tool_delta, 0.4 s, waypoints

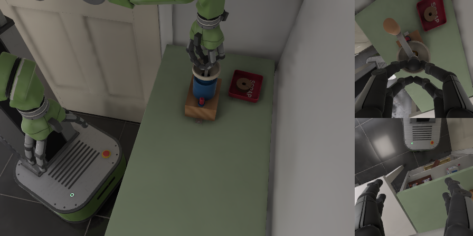R -302 682 365, 0 100 0, 53 0 85, 126, tips 18 -74 147, 18 74 147, -18 74 147, -18 -74 147. L 78 684 638, 0 100 0, 76 0 -65, 21, tips 19 18 147, 18 -19 147, -18 -7 142, -18 6 142. Base. Camera 918, 0 84 54, 100 0 0

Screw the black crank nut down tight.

R500500500500500500500 L508485500500500609485t500487495i500517493m500503499r500497499 B500500500
